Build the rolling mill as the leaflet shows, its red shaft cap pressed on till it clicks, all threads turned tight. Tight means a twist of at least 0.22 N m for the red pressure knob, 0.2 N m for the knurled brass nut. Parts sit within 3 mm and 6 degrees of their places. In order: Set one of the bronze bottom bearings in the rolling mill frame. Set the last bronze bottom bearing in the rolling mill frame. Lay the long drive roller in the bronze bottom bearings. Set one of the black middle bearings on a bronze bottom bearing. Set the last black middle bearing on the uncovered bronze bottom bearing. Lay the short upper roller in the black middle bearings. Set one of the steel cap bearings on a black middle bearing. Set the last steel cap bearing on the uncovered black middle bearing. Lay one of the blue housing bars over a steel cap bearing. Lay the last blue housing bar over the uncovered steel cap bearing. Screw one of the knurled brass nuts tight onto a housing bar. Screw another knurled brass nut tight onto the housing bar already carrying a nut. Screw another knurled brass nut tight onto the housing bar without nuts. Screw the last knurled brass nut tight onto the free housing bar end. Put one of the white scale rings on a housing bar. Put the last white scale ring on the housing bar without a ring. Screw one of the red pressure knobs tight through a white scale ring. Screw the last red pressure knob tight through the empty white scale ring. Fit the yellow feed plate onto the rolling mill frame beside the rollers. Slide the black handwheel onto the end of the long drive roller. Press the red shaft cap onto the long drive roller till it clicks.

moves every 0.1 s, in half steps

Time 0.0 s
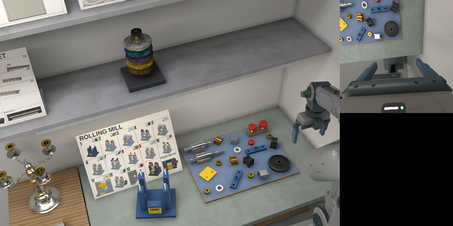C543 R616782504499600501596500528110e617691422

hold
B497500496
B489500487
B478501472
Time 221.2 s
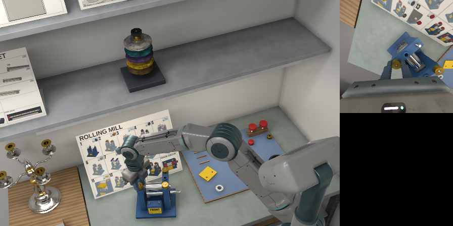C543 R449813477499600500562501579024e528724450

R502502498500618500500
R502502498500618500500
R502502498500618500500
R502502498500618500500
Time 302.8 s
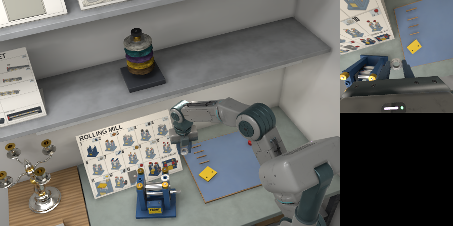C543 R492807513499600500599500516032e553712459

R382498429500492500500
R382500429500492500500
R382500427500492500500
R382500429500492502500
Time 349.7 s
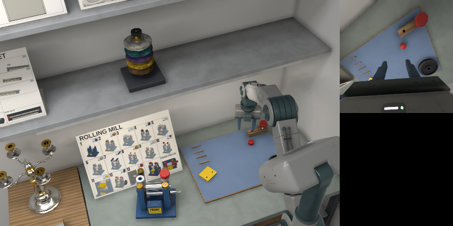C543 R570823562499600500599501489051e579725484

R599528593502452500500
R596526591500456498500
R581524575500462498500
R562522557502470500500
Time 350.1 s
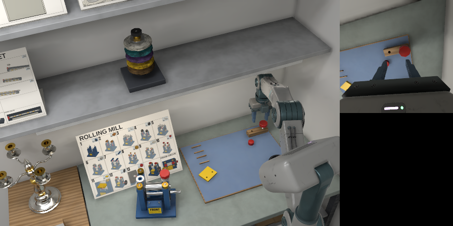C543 R589828580499600500598501520051e590743496

R536522534502482500500
R517522516
R503518505
hold
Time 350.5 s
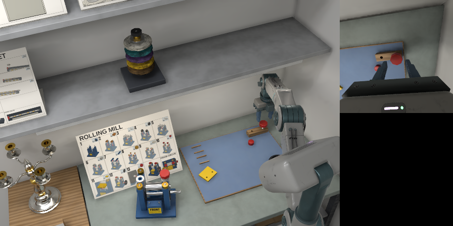C543 R594832584499600500596501528051e593750499

R502504500
hold
hold
hold
hold
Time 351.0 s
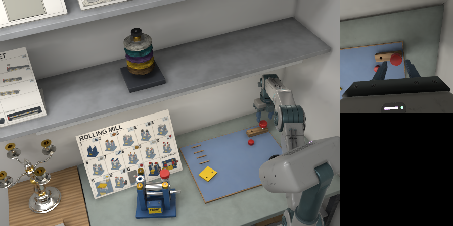C543 R594833584499600501596501528051e593751500

R498508498500498500500
R498520498
R498536498
R500544500
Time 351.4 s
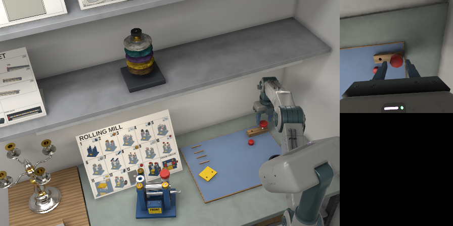C543 R594838584499600500596501529051e593752500

R500538500
R500524500
R500512500
R500506500
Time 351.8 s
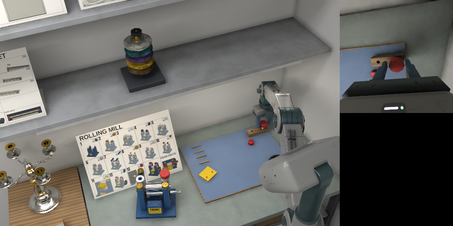C543 R594843584499600500596501529051e593754501

hold
hold
hold
R500500500500500500460
R500500500500500500460
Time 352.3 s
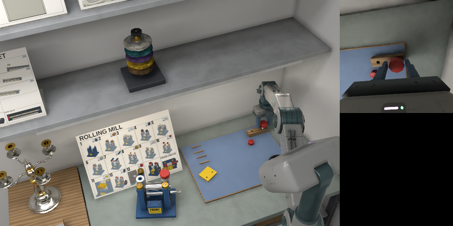C543 R594843584499600501596501529039e593755501

R500500500500500500461
hold
R500490500
R500474500
R500448500
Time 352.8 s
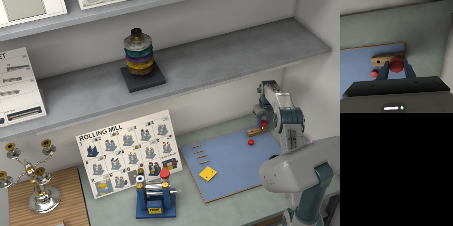C543 R594841584499600501596501529038e593754501

R498420498500498500500
R495408497500490500500
R489410496500476500500
R481432494500460500500
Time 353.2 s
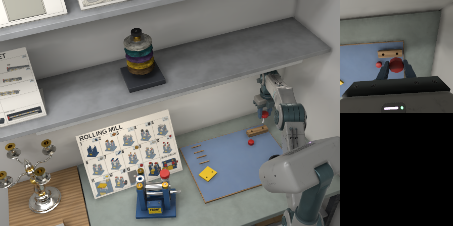C543 R593824584499600501593500536038e593746498

R471460492500442500500
R465488491500430500500
R461504490500422500500
R461510490500420500500
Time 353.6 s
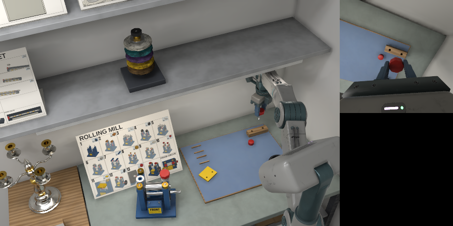C543 R587819582499600501573500568038e592742496

R460512488500420500500
R460512488500422500500
R460512488500420500500
R461512490500420500500
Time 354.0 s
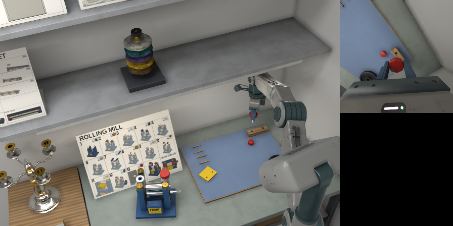C543 R578822580499600501519500598038e591741495

R461512490500420500500
R459512490500422500500
R460512488502420500500
R460512488502420500500
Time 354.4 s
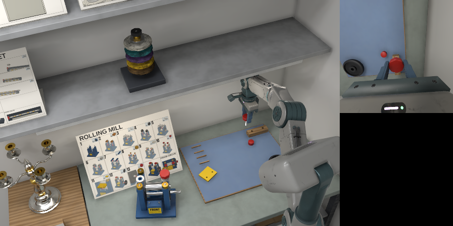C543 R571824578499600500471499596038e591741495

R461510490500420500500
R461512490500420500500
R461512490500420500500
R462512488500422500500
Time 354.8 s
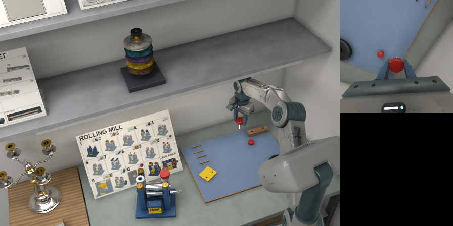C543 R563827576499600501424499565038e590742496

R460510488500422500500
R458512485500420500500
R455510483500420500500
R449510478500420500500
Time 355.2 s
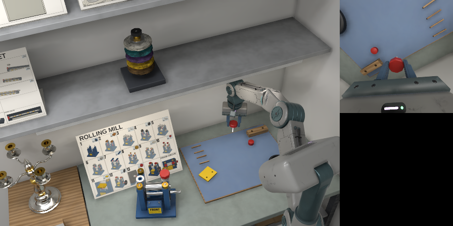C543 R554829573499600500400499508038e589744496

R441508470500420500500e498502502
R431504458500422500500
R422500443500426500500
R419496437500440502500
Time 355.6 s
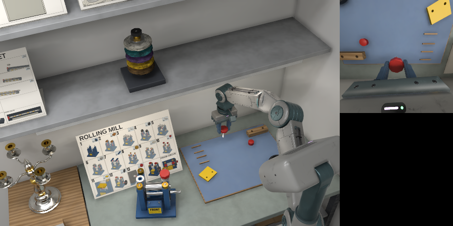C543 R540831564499600500410500456038e588742496

R425494438500458502500
R441492447500476500500
R455492458500486500500
R452490454500492500500
